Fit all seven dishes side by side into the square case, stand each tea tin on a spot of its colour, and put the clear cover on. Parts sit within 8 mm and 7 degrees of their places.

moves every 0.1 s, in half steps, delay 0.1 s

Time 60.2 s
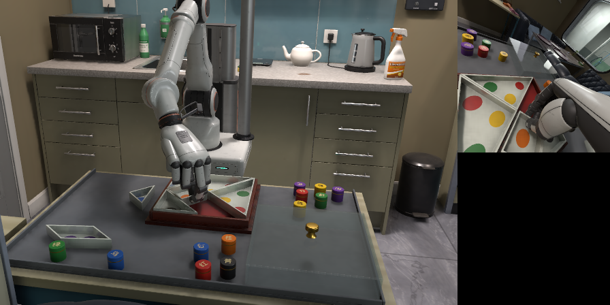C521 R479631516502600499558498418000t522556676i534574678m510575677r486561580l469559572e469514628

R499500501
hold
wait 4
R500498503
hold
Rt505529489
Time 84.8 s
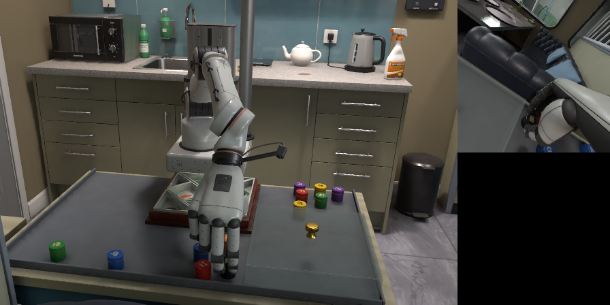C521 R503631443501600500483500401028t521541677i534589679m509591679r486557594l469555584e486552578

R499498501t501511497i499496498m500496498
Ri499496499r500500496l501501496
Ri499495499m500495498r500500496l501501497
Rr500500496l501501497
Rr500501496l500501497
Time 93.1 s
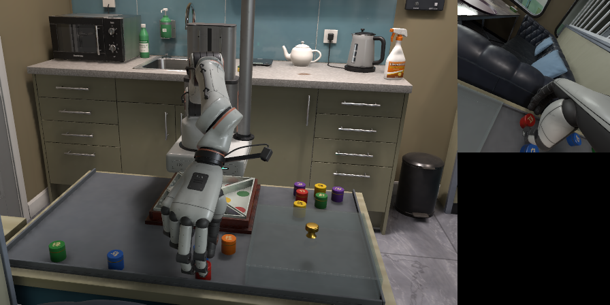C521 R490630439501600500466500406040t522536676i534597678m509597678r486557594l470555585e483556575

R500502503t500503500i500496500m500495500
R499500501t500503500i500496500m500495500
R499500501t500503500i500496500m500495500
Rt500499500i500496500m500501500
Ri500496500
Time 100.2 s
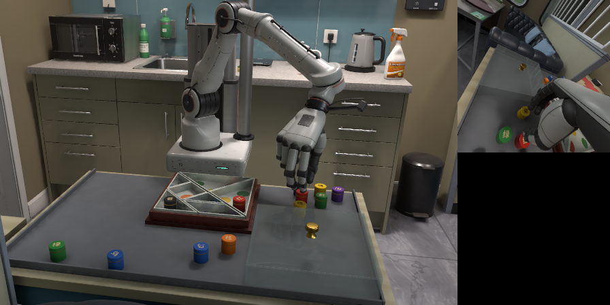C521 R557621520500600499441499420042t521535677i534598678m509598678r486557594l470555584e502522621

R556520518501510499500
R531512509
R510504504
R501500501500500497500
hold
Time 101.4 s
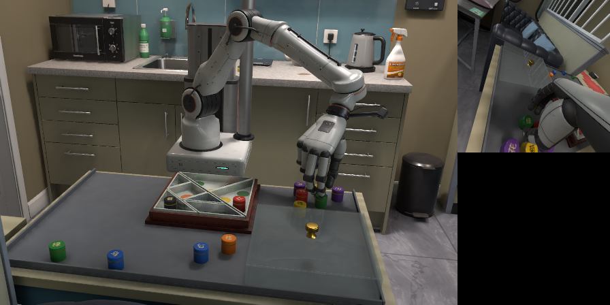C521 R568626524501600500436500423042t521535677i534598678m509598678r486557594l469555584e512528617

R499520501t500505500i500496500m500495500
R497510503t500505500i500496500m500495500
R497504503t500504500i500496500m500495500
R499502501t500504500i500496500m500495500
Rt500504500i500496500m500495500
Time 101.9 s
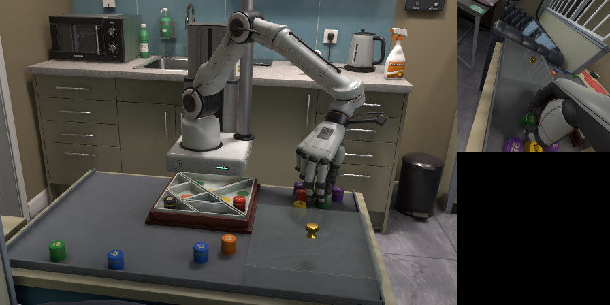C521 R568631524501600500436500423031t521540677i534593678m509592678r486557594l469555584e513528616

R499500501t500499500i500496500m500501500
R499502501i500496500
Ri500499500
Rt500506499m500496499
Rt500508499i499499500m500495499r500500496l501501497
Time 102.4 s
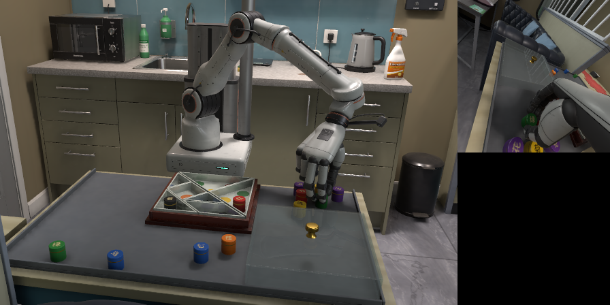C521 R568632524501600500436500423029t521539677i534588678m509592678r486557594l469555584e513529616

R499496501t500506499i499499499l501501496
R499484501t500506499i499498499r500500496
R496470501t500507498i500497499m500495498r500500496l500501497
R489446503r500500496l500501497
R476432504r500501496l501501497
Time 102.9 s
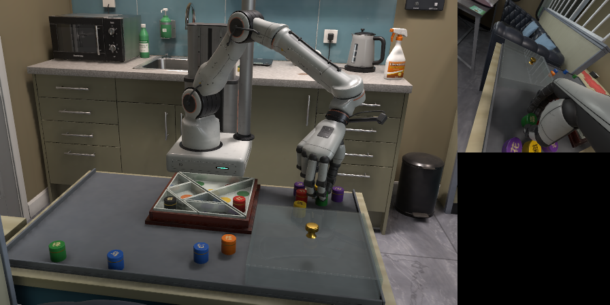C521 R568629524501600499436500423027t522542677i533589678m509591678r486557588l470557580e512528617

R447442509r500501496l501501497
R419464513t500508498r500501496l500501497
R392484517t500509498i499497499m500495498r500501496l500501497
R374494521t500510498m500494498l500501497
R364498522501502501500i499496499r499502498l500501498
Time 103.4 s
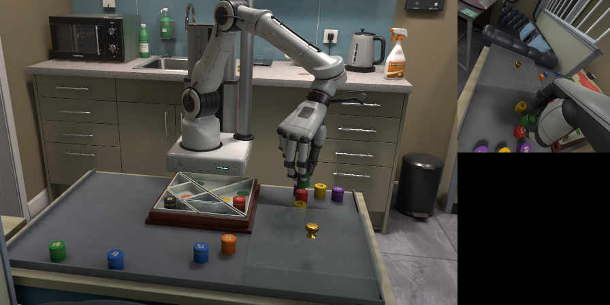C521 R551617526501600499436500423026t522542676i534588678m509590678r486558582l470559574e499519625

R365498521
R384500517r499502499
R405502516
R436502511
R463502508
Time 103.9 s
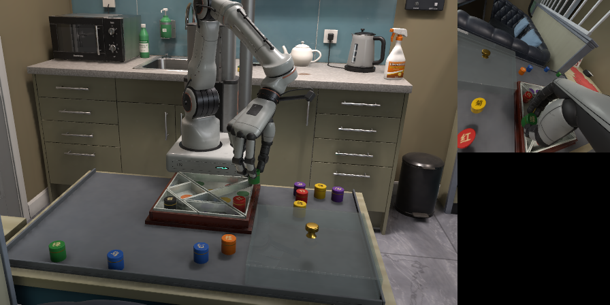C521 R518617531502600500436501423026t522542677i533588678m509590678r486560580l469560573e482512639

R486500502
hold
R500498500
R499498501
hold
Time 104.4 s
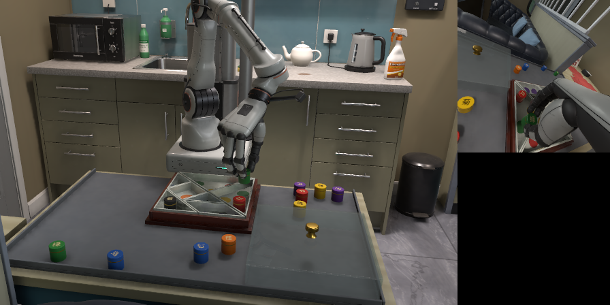C521 R514618531501600500435500424026t522542677i533588678m509590678r486560580l469560573e480512640

R499502501
R497508503
R497520503
R497528503
R497532503
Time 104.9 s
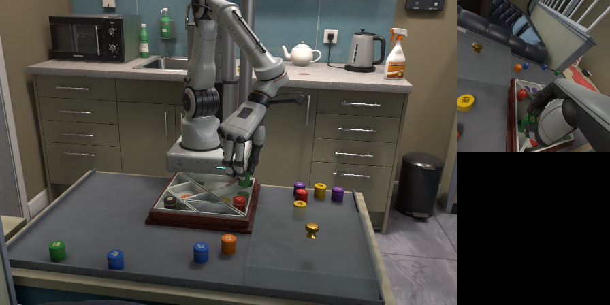C521 R513621532500600500435500424026t522542677i533588678m509590678r486560580l469560573e481512640

R499530501
R499522501
R499512501
R499502501
hold
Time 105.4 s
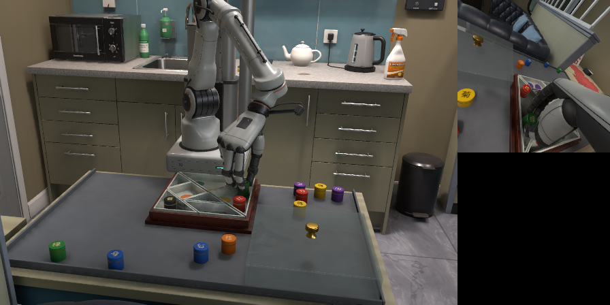C521 R513627532500600500435500424026t522542677i533588678m509590678r486560580l469560573e483513637

hold
R499500501t499505499i500499500m500497499
Rt501500500i500499500m500499500
Rt500499500i500501500m500501500
Rt500498500i500502500m500502500
Rt500498500i500503500m500502500
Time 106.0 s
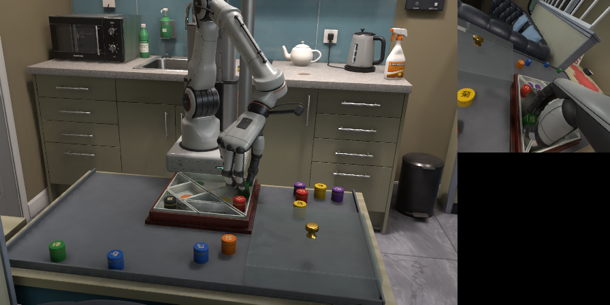C521 R513627532500600500435500424029t521541677i534589678m509592678r486560580l469560573e483513637

Rt500497500i500503500m500503500
Rt500495500i500505500m500504500r500499502l501497503
Rt500494500r500497509l500498504
R500500500i500503500l501497508
Rt501495500r500499504l500499505
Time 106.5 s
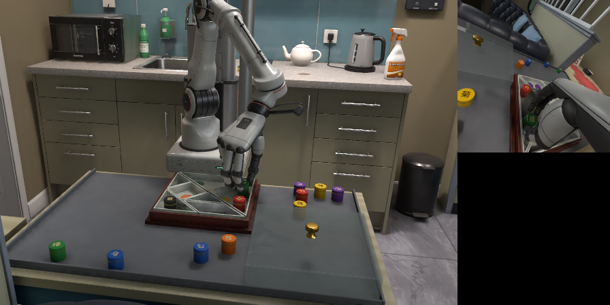C521 R513627532500600500435500424037t520537676i534595678m509597678r486558586l469557576e483513637

Ri500501500r500500503
Rr500500503l501500502
Rt503496501l501500502
Rr500500503l501500502
R500492503t503495501r500500503l500500502
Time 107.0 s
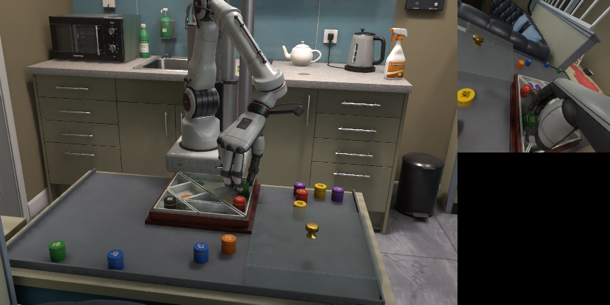C521 R513628532500600500435500424039t520536676i534596678m509597678r486557591l469556582e483513637

R501480501
R511468503t503494501i500502500m500502499l501499502
R525462503t500501500
R551470507t499503500i500501500m500501500
R582484511
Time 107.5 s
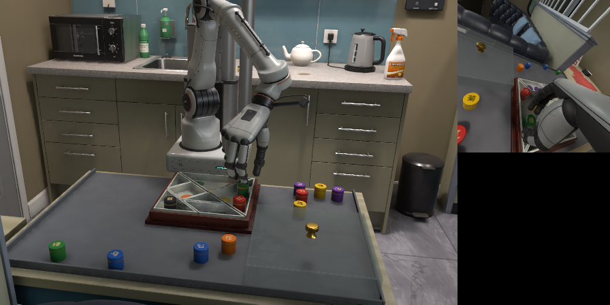C521 R518621532500600499435500424045t523532677i534598678m509598678r486557594l470555585e482512638

R604498514t499502500
R623500516
R630502517
R630508517
R618516514
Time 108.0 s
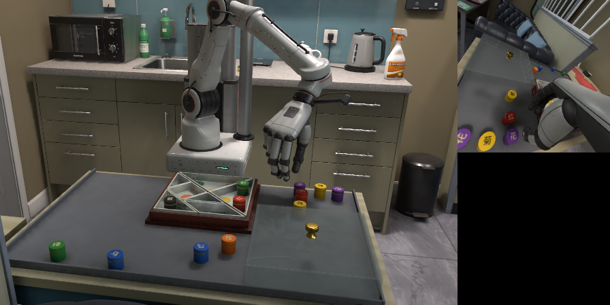C521 R549620536499600499435499424042t522535677i534598678m509598678r486557594l470555585e495516631

R600522512
R573522510
R542516507
R520508503
hold
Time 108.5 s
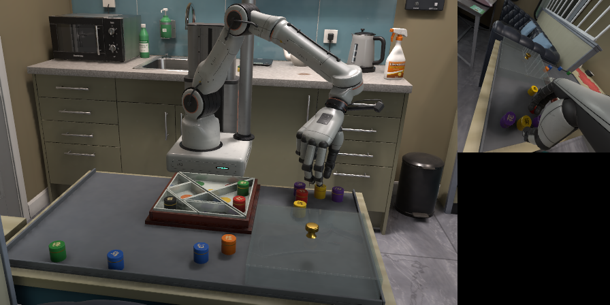C521 R570625539499600500435499424042t522535677i534598678m509598678r486557594l470555585e510523625

hold
hold
hold
R497504500
R497510500
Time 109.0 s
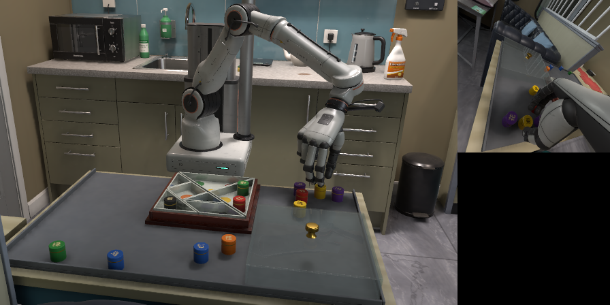C521 R571625539500600500435500424042t522535677i534598678m509598678r486557594l470555585e510523625

R496518501
R499522501t500503500i500497500m500497500
R499518501t500505500i500495500m500495500
R499512501t500505500i500495500m500494500
R499506501t500504500i500495500m500494500
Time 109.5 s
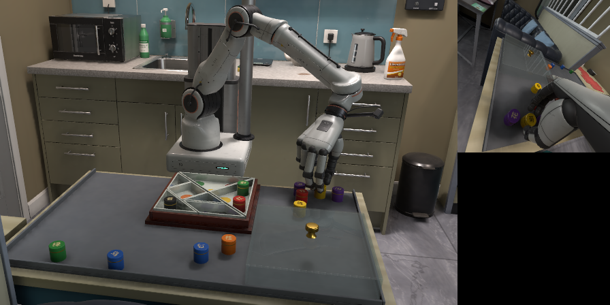C521 R570631539500600500435500424034t522539677i534594678m509594678r486557594l470555585e511524624

R499504501t500504500i500495500m500494500
Rt499500500i500495500m500499500
R499502501i500495500
Rt500504499i500499500m500497499
Rt501509498i500499499m500495498r500500497l500501497
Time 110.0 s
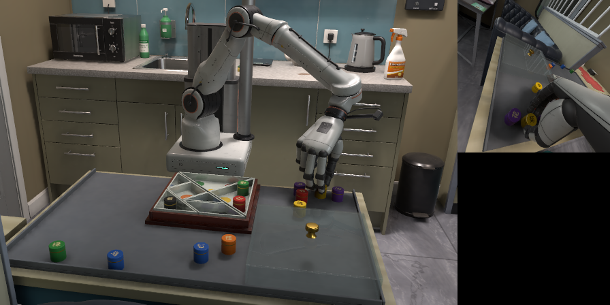C521 R570632539500600500435500424029t521539677i534588678m509591678r486557594l470555585e512525623

Rt501510498r500500496l501500496
Ri499498499m499495498r500500496l501501496
R497496500r500500496l501501496
R497484500i499497499r500500496l501501496
R496466501r500501496l500501497
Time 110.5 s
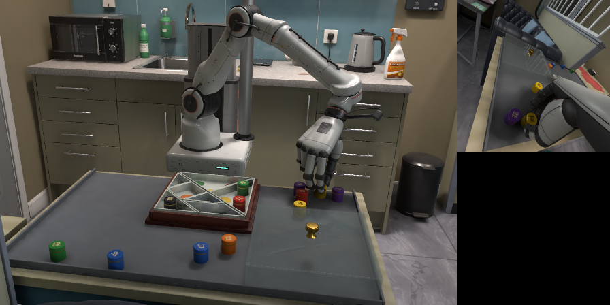C521 R570631539500600500435500424027t522542677i533589678m509590678r486557588l470557579e512525623

R483440500r500501496l500501497
R462420498
R428428497r500501496l500501497
R395452494
R369476492t501509498m500494498r499501497l500501498
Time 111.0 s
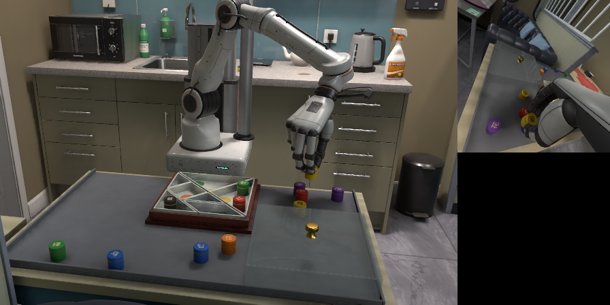C521 R559615538501600500435500424026t522541677i533589678m509590678r486558582l469558574e502519628

R357490492t501510497i500496499r499502498
R352498495l500501499
R350502493r500502499
R352506492t500510498i499496499m500493498
R353510493r500501499
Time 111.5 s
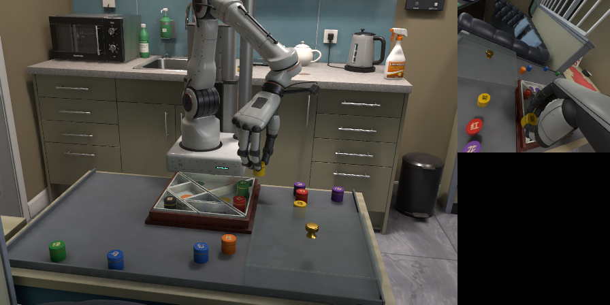C521 R520614535502600500436501423026t522542676i534588678m509590678r486560580l469560572e482512641

R367512494
R390512494
R425510497
R459506498
R483502500
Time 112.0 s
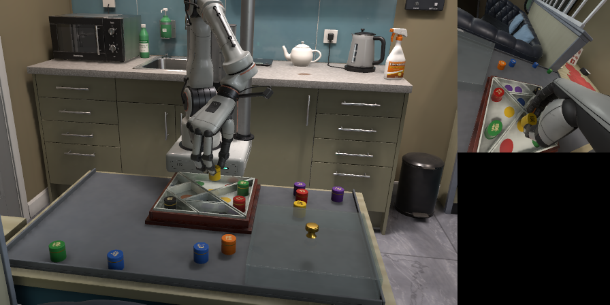C521 R491617534502600500436501424026t522542676i534588678m509590678r486561579l469560572e474511650

hold
hold
hold
R500504500
R500510500
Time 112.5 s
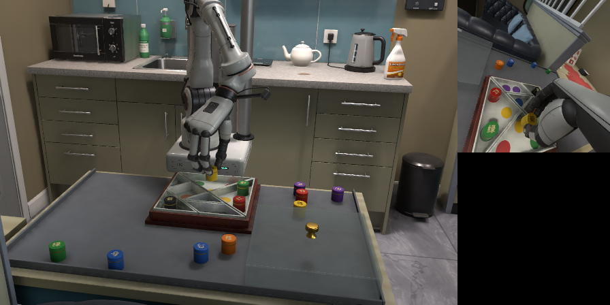C521 R490617534500600500435500424026t522542676i534588678m509590678r486561579l469560572e474511650

R503520500
R503528500
R500532500
R499530501
R497522503
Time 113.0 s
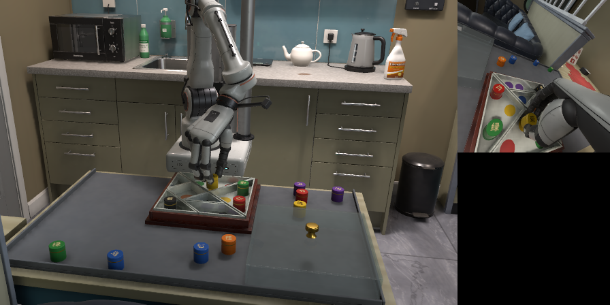C521 R490624533500600500435500424026t522542676i534588678m509590678r486561579l469560572e475511647

R499512501
hold
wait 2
R499500501t500505499i500498500m500497499
Rt500501500i500499500m500499500
Rt500499500i500501500m500501500
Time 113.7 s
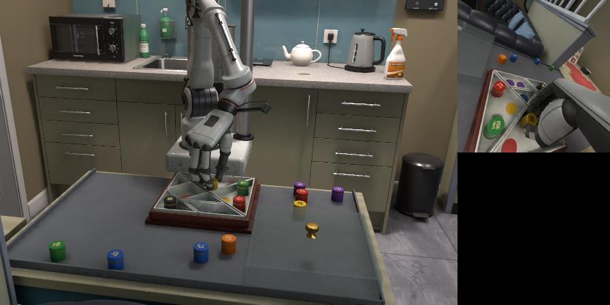C521 R490627533500600500435500424026t522541677i534588678m509590678r486561579l469560572e476511646

Rt500499500i500502500m500502500
Rt500498500i500503500m500502500
Rt500497500i500503500m500503500
Rt500496500i500505500m500506500r500498505l501497503
Rt500498500l500498504
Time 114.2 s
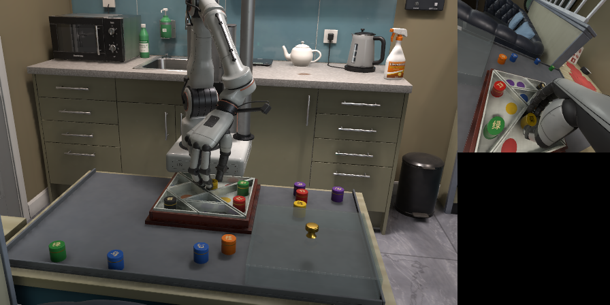C521 R490627533500600500435500424032t522538677i534592678m509592679r486561579l469560572e476511645

Ri500503500m500504500r500496506l501497508
R500498500r500498507l500499505
R501484501r500499506
R508470500t500499500i500502500m500501500r500501505l501500502
R528464498r500500503l501500502
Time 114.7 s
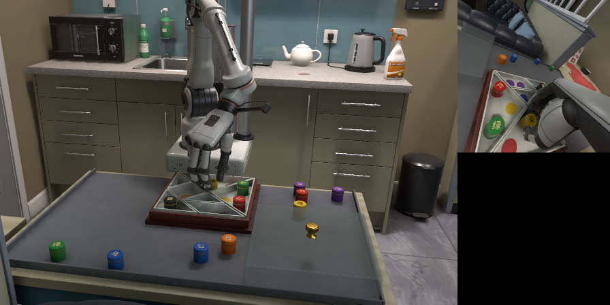C521 R491626533500600500435500424039t522536677i534596678m509598678r486557590l469556580e475511646

R554470496500504500500r500500503l501500502
R588482494500508500500t500499500l500500502
R615496493501508499500
R633502492501510499500l501499502
R637502491501510499500
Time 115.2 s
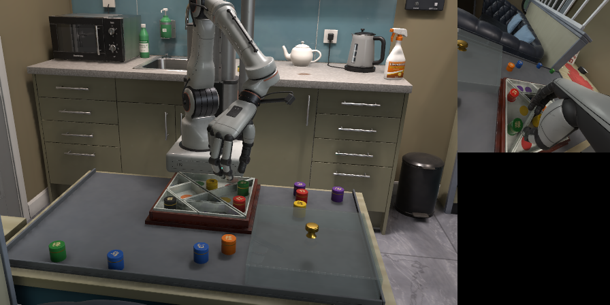C521 R509619532500600499432500427042t521535677i534598678m509598678r486557594l469556583e480512641

R640508491501510499500
R636514492501510499500
R619522492500508497500
R595524493500506497500
R562520496
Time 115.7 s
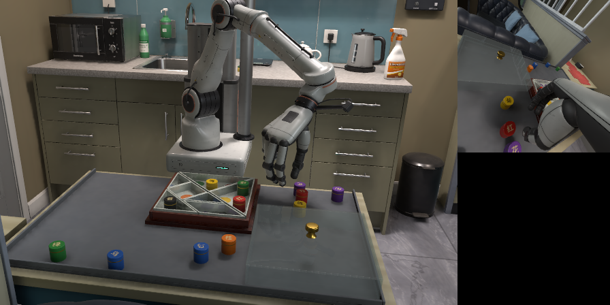C521 R546622530499600500425499434042t521535677i534598678m509598678r486557594l470555585e500520624

R534512498500502497500
hold
R500500500
hold
hold
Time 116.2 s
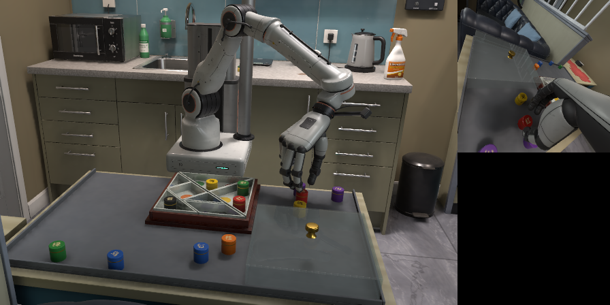C521 R555626529500600500423500436042t521535677i534598678m509598678r486557594l470555585e507524620

R499502501
R497508500
R497518500
R499522501t500503500i500497500m500496500
R499520501t500506500i500495500m500494500
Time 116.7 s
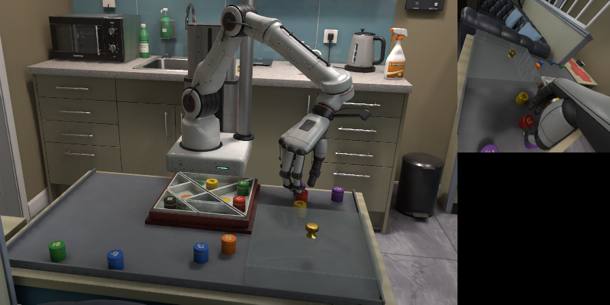C521 R555628529500600500423500436042t521535677i534598678m509598678r486557594l470555585e507524620

R499512501i500495500m500494500
R499506501t500505500i500495500m500494500
R499502501t500504500i500495500m500494500
Rt500499500i500495500m500499500
R499502501t500499500i500495500m500500499
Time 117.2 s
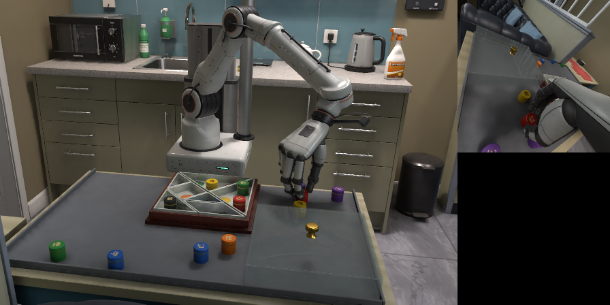C521 R555631529500600500423500436028t522541677i534590678m509591679r486557594l470555585e508525619

Rt500505499i499499500m500496499r500500499
Rt501511498i499499499m500494498r500501497l500501497
Rr500500496l501500496
Rr500500496l501501496
R499496501i500498499r500500496l501501496
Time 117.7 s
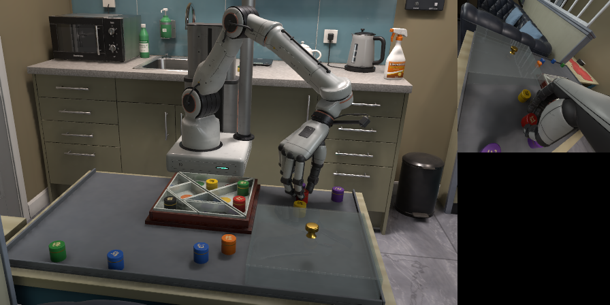C521 R555632529500600500423500436026t522542677i534589678m509590678r486557591l470556582e508525619

R499486501t500509498r500500496l501501496
R496472501r500501496l500501497
R484448504r500501496l500501497
R469430511i499497500r499501496l500501497
R440428518r499501496l500501497
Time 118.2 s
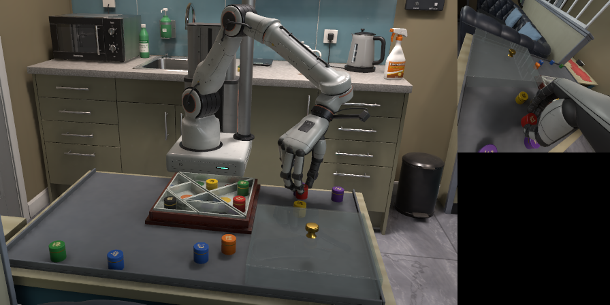C521 R554626529500600500423500436026t522542677i534589678m509590678r486558585l470558576e506523621

R413444525t500510497m500494498l500501497
R393468530t500511497i500497499r500502498
R379488535r500502498l500501499
R373500538m500493498
R379506535r499502499
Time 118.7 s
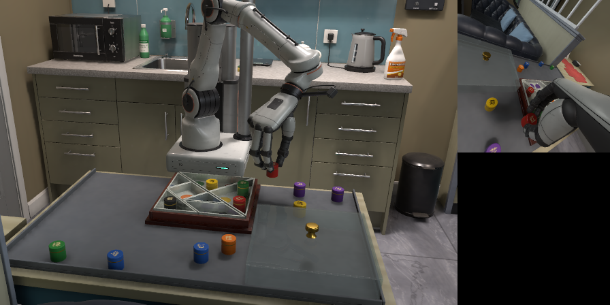C521 R530614536501600500424501436026t522542677i534588678m509590678r486560580l469559572e488514635

R396514530
R420518523
R449514516
R474508508
hold
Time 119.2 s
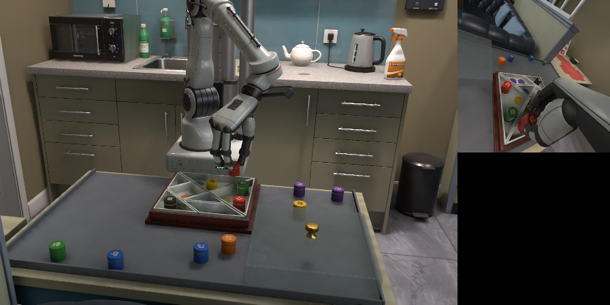C521 R505617543502600500424501436026t522542677i534588678m509590679r485561580l469560572e476511648

hold
R500498500
hold
hold
R499504501
R497508503
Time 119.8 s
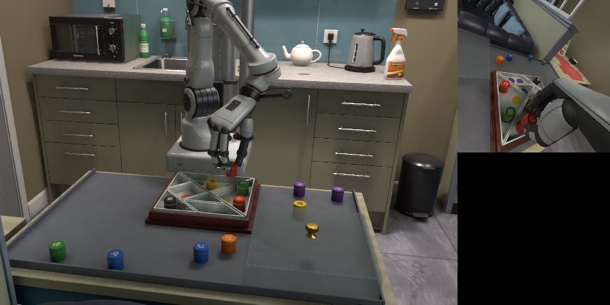C521 R504618543500600500423500436026t522542677i534588678m509590679r485561580l469560572e476511648

R498518504
R498528504
R497534503
R499532501m499492497
R499520501
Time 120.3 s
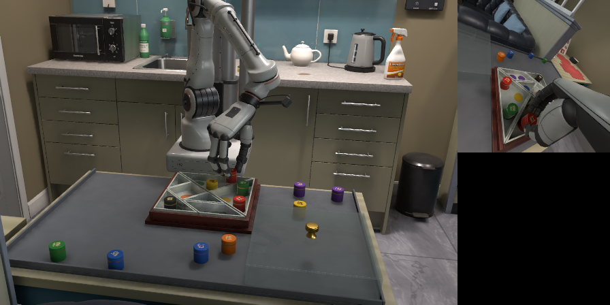C521 R504624544500600500423500436026t522542677i534588678m509590679r485561580l469560572e477511646

R499510501
R499504501
hold
hold
hold
Rt500505499i500498499m500496498
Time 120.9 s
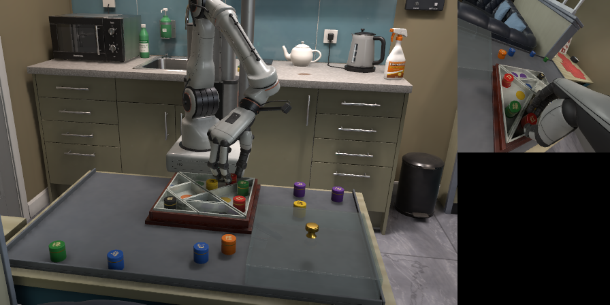C521 R504627543500600500423500436025t522542677i534589678m509590679r485561580l469560572e478511644

R499500501t499500500i500499500m500499500
Rt500499500i500501500m500501500
Rt500498500i500502500m500501500
Rt500497500i500502500m500502500
Rt500496500i500503500m500502500
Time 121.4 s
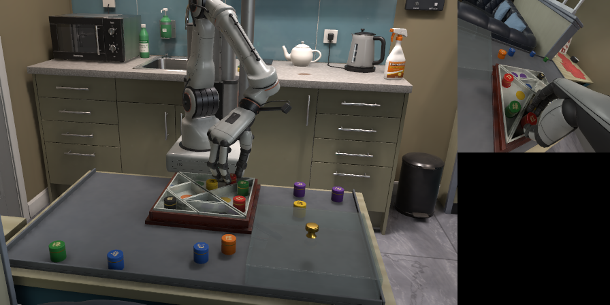C521 R504627543500600500423500436028t523542676i534591678m509592679r485561580l469560572e478511644

R499500501t499492500i500506500m500506499r500497504l501497503
Rt498491500i499505500m500504499r501496505l500498504
Rt498491501r500498509l501497508
R500498503t497491501r500499507l501499505
R500484503t497491502r500500506
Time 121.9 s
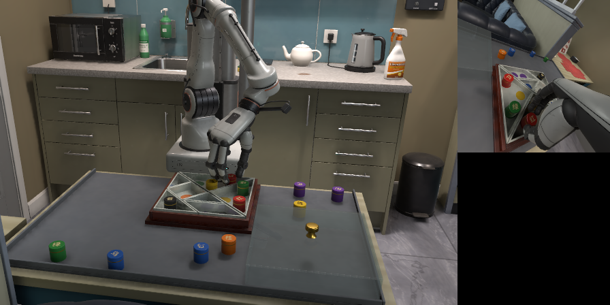C521 R504627543500600500423500436037t523539676i533597678m509597678r486558588l469556579e478511644

R506470503t497489502i500501500m500501500l500500502
R524464499t500499500r500500503l500500502
R550468497t501504500l500500502
R585482497r500500502l501500502
R615494493t501503500l501500502
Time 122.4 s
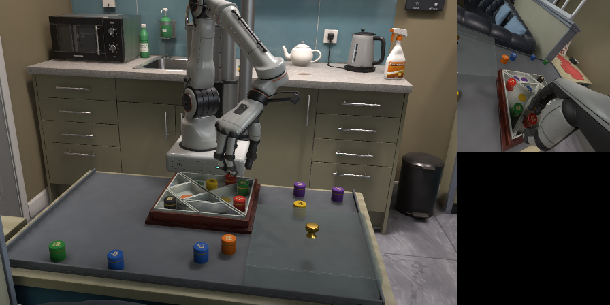C521 R512620543500600499423500436044t521533677i533598678m509598678r486557593l469556582e478511645

R633502492
R639506492l500499501
R627516495
R606524496
R571522496
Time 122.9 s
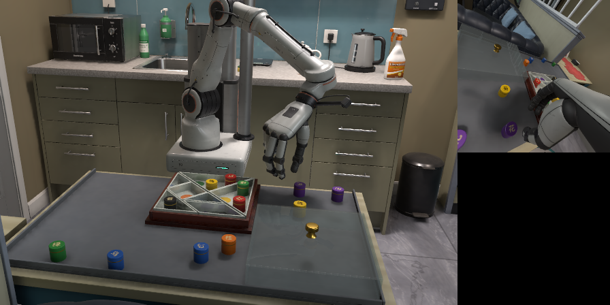C521 R547622542499600500423499436042t521535677i533598678m509598678r486557594l469555584e497517631

R540516498
R516506499
hold
hold
hold
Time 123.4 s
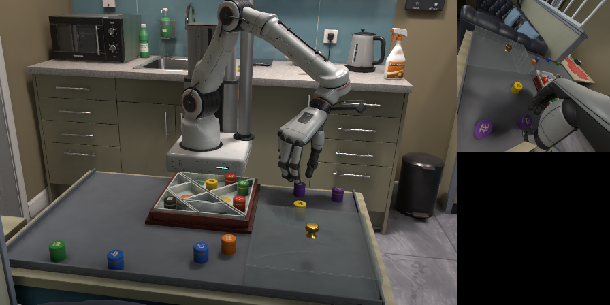C521 R555625541500600500423500436042t521535677i533598678m509598678r486557594l469555585e504520627

R497504500
R497510500
R499518501
R499524501t500504500i500497500m500497500
R499520501t500506500i500495500m500494500
